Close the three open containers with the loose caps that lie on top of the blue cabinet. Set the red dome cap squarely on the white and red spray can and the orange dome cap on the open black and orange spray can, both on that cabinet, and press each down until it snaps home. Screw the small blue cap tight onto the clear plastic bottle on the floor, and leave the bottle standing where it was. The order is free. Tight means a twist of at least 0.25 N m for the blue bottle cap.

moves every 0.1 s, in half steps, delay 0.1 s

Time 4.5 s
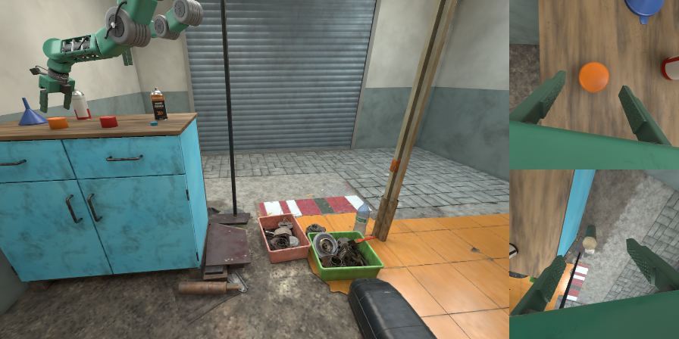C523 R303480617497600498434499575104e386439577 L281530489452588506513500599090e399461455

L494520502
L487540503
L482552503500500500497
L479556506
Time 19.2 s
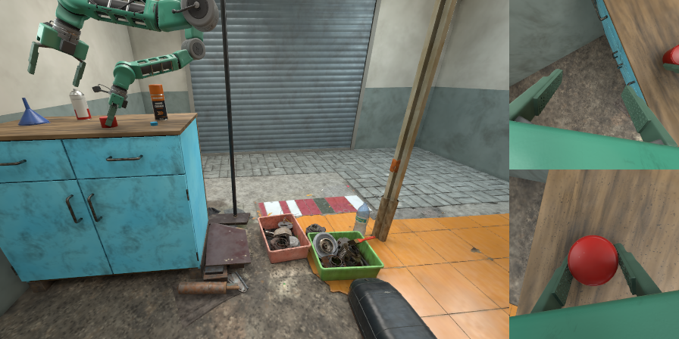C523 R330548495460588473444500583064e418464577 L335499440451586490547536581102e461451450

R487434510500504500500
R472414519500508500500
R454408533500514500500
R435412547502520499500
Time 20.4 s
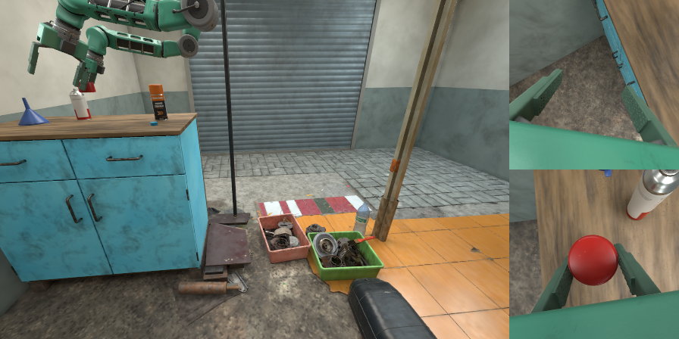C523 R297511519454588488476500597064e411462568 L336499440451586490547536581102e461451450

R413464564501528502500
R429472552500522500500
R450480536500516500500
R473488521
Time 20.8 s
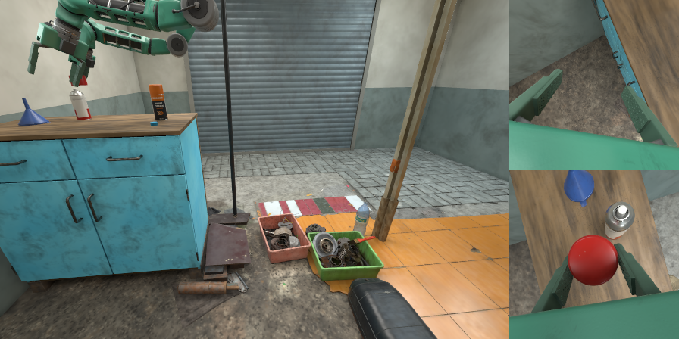C523 R281503530452588497494500600064e400461563 L335499440451586490546536581102e461451450

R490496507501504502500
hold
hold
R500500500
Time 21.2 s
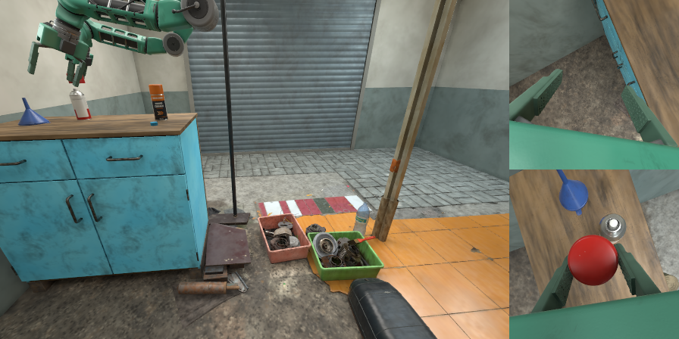C523 R278502533452588499498500600064e397461563 L336499440451586490547536581102e461451450

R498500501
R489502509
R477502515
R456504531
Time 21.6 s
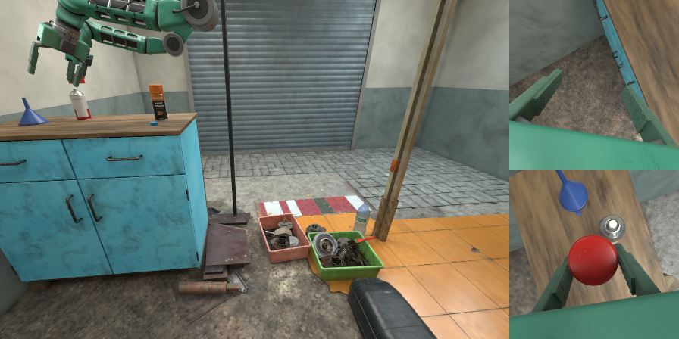C523 R276502534452588499498500600064e397461563 L336499440451586490547536581102e461451450

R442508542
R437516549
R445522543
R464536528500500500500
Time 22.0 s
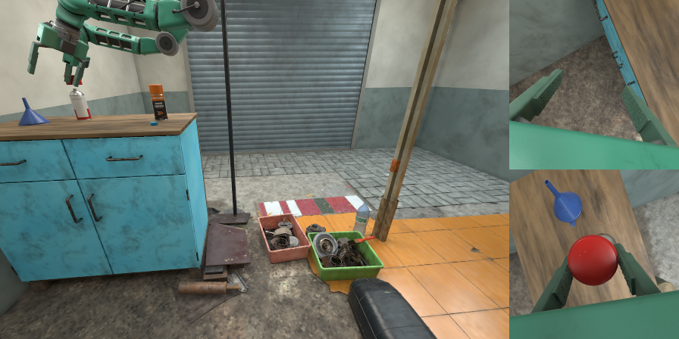C523 R266504542452588499498500600064e390460562 L335499440451586490547536581102e461451450

R483546513
R495548504
R500542500
R503534500500500500500
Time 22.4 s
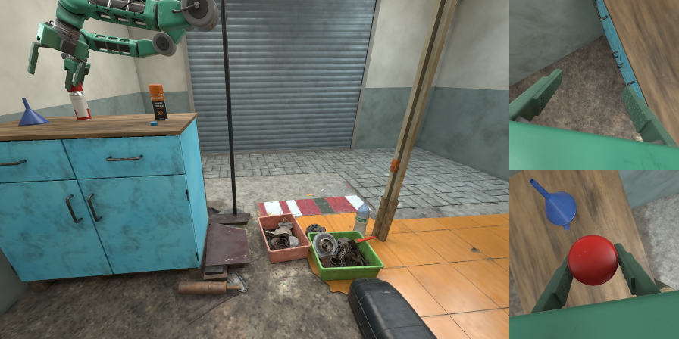C523 R262513545452588499498500600064e386460562 L336499440451586490547536581102e461451450

R506530501500500497500
R508528501
R511534501501500494500
R515542503502500493500
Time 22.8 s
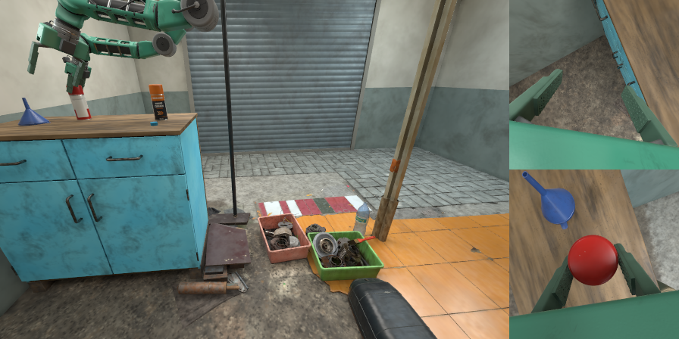C523 R263516545452588499498500600064e386461562 L335499440451586490547536581102e461451450

R518548504
R521554504501500492500
R521560504
R522562506
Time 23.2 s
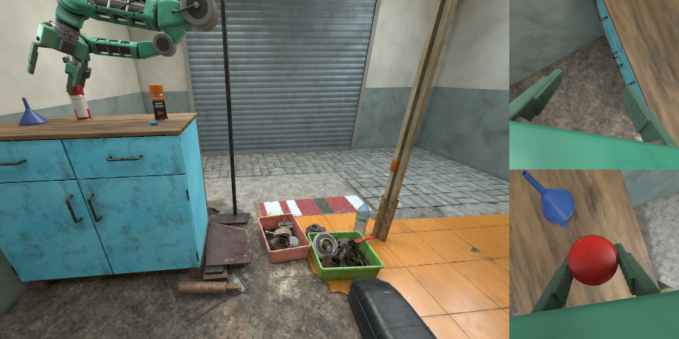C523 R263516544452588499498500600064e386461562 L335499440451586490546536581102e461451450

R524566505
R524566505501502489500
R524564505
R521558504501500492500
R518548504
R512534503501500494500
R507520502500500497500
R503508500
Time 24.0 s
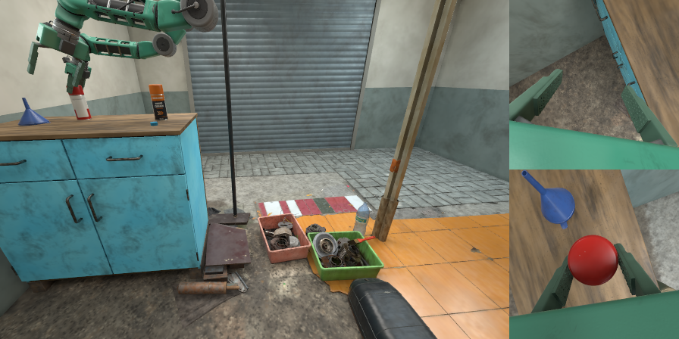C523 R263516544452588499498500600064e386461562 L335499440451586490546536581102e461451450

R498496501500500500500
R498488501
R498480501
R497476500
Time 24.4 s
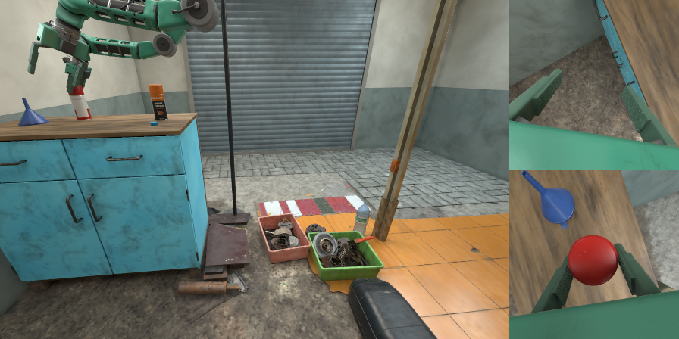C523 R263516545453588499498500600064e386461562 L336499440451586490547536581102e461451450

R497480500
hold
R500492500
hold
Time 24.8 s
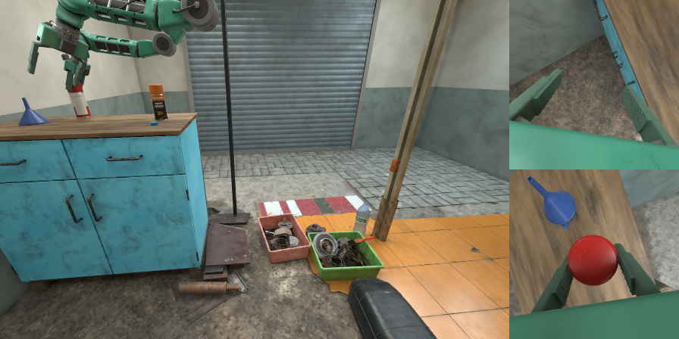C523 R263513545452588499498500600064e386460562 L336499440451586490547536581102e461451450

hold
hold
R499502498
R500508500
R500514500
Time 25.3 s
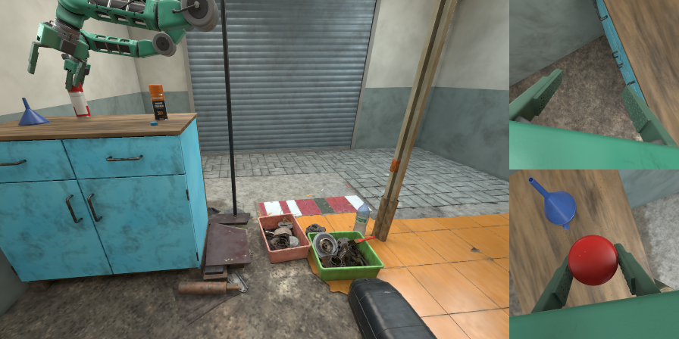C523 R263512545452588499498500600064e386460562 L336499440451586490547536581102e461451450

R500518500
R500516500
R500514500500500500524
hold
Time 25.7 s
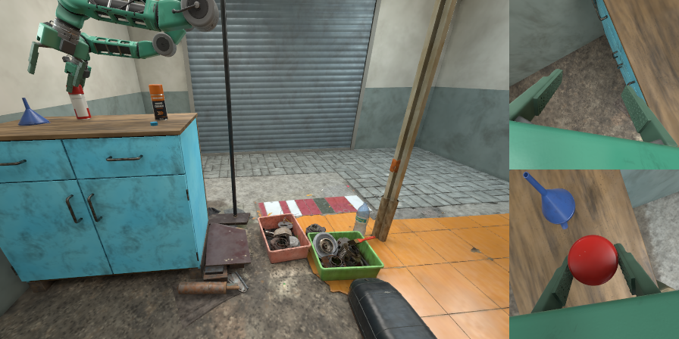C523 R263515544452588499498500600064e386461562 L336499440451586490547536581102e461451450

hold
hold
hold
hold
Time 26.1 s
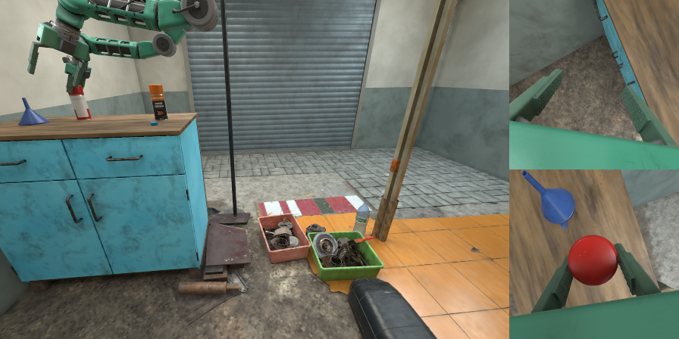C523 R263516544452588499498500600066e386461562 L335499440451586490547536581102e461451450

hold
hold
hold
R508494501
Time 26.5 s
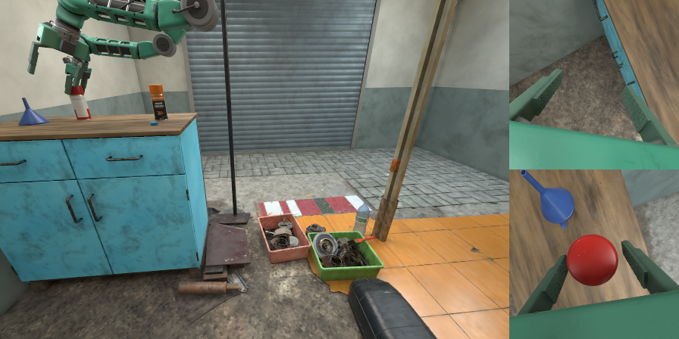C523 R263516545452588499498500600088e386461562 L335499440451586490547536581102e461451450

R520484500
R540468502
R555456503
R573454507
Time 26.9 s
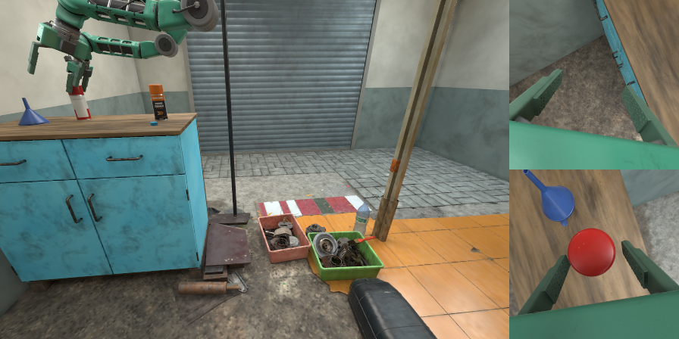C523 R266514545452588499498500600088e389461563 L335499440451586490547536581102e461451450

R589458510500502500500
R599470517
R605476522
R610482524498500501500
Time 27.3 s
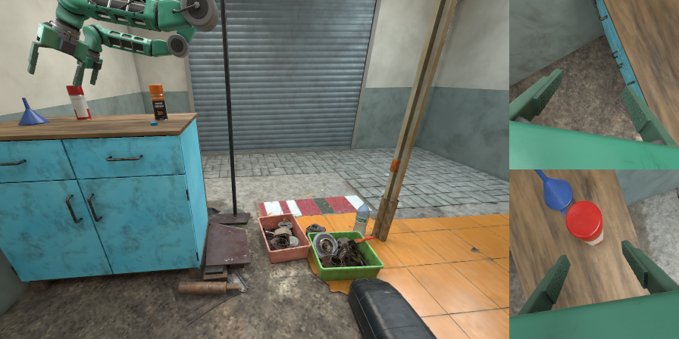C523 R282505546452588499499500600088e405462565 L335499440451586490547536581102e461451450

R611484526500500503500e617476524
R611484526
R608484525e610472521
R601486523500502500500e601484520 Le500506500
